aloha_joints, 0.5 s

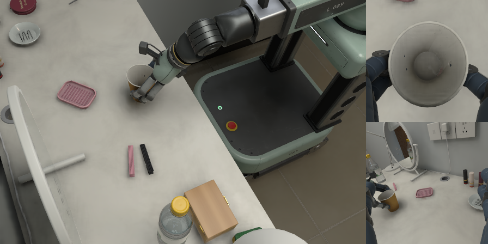R joints 35 85 51 86 -81 7, 604 -261 995, 69 72 -8, 70 -69 -19, 126, tips 0 -75 146, 12 74 147, -12 74 147. L joints -1 84 47 22 -59 44, 617 77 802, 42 -33 -84, -64 -77 -1, 55, tips 0 38 146, 12 -34 147, -12 -33 147. Torso joints 546. Camera 844 599 1566, -30 -42 -85, -89 45 9
[-0.024, 1.471, 0.047, 0.383, -1.035, 0.776, 0.44, 0.000, 0.038, 0.146, 0.012, -0.034, 0.147, -0.012, -0.033, 0.147, 0.604, 1.485, 0.051, 1.504, -1.406, 0.120, 1.00, 0.000, -0.075, 0.146, 0.012, 0.074, 0.147, -0.012, 0.074, 0.147, 0.546]

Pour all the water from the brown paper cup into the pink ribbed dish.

[-0.014, 1.488, 0.040, 0.384, -1.056, 0.772, 0.75, 0.000, 0.061, 0.146, 0.012, -0.058, 0.147, -0.012, -0.058, 0.147, 0.604, 1.485, 0.051, 1.504, -1.407, 0.120, 1.00, 0.000, -0.075, 0.146, 0.012, 0.074, 0.147, -0.012, 0.074, 0.147, 0.546]
